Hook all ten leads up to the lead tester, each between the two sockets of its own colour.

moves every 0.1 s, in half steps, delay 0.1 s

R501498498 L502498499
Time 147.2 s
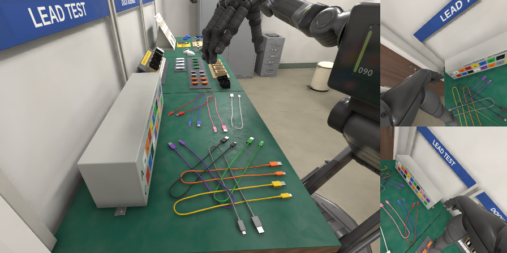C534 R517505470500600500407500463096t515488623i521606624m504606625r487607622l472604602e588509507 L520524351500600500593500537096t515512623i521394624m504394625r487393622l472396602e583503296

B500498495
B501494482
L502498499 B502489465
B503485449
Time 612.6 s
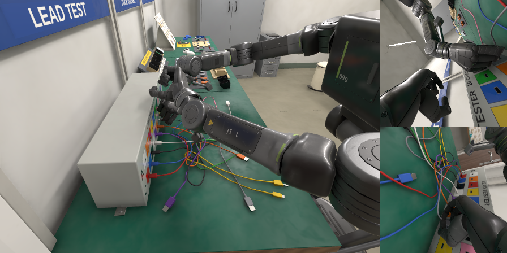C534 R474600407448585508497508400000t518538607i520549607m507544565r490542557l478541552e556558477 L471556390409499542459522411010t517471606i518435608m506457574r490460566l479461560e557548291

R502504501511500501500m500500502l500499502 L492522488
R502504501512500498500 L495516489
R502502501512500498500 L498508494
R502500501m500500501 L501502498
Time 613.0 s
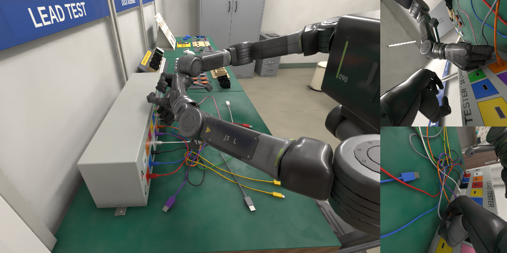C534 R474601407448584514497515401000t518538607i520548607m507544567r490542560l478540554e555557476 L470560387409499542459522411010t517471606i518435608m506457574r490460566l479461560e557549291

R501500502504500501500
R499498502
R498498501
R500498500
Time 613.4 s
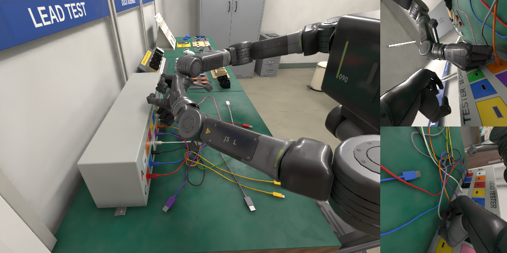C534 R474602408448583517497518402000t518538607i520548607m507544567r490542560l478540554e554557475 L470560387409499542459522411010t517471606i518435608m506457574r490460566l479461560e557550291

R500500500
hold
Rt500505498i501497498
R498498501i501496498m500500499r500500499l501501499
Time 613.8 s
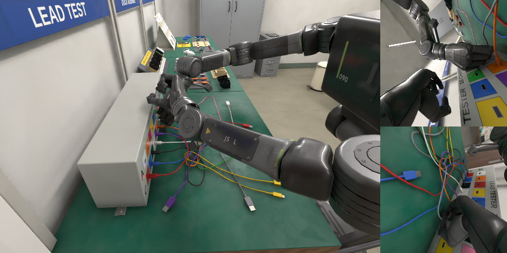C534 R474602408447583517497518402000t518538607i520548607m507544567r490542560l478540554e554557475 L470560387409499541459522411010t517471606i518435608m506457574r490460566l479461560e557550291

Rt500506497m500501498r500501498
Rt500505498
Rm500500498l500500499
Rt500506497i500496497m500500498r500500498
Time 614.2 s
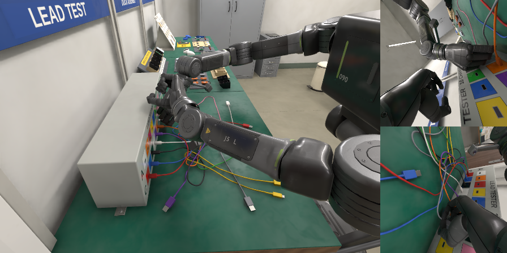C534 R474602408447583517497518402000t518538607i521548607m507545566r490543558l479541553e554557475 L470560387409499541459522411010t517471606i518435608m506457574r490460566l479461560e557550291

Rl500501499
Rl500501499
Rm500500499r500501499
Rl500500499
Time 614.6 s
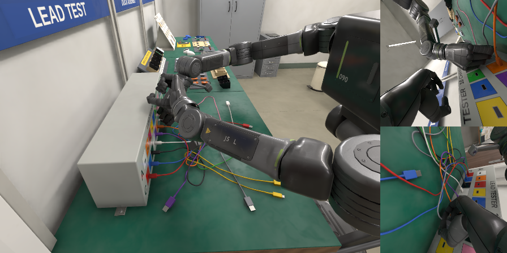C534 R474602408447583517497518402000t518538607i520548607m507545563r490543557l478542551e554557475 L470560387409499541459522411010t517471606i518435608m506457574r490460566l479461560e557550291

hold
R499494498498498501500
hold
R499492496498498501500
R499492496496496501500
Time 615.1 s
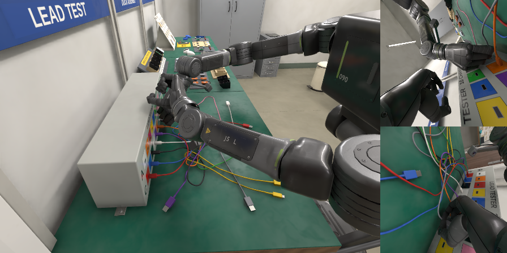C534 R474602408447583516498517402000t518538607i520548607m507545563r490543556l478542551e554557475 L470560387409499542459522411010t517471606i518435608m506457574r490460566l479461560e557550291

R498490494
R498490494497496503500
R498490494497496503500
R498490494497496503500e498492501
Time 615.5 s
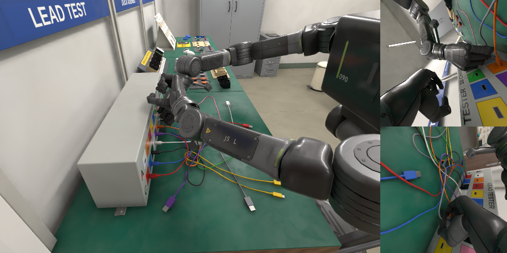C534 R474601407446583513501515401000t519538607i520548607m507545563r490543556l478542551e555557475 L470560387409499542459522411010t517471606i518435608m506457574r490460566l479461560e557550291

R498490494498496501500
hold
hold
hold
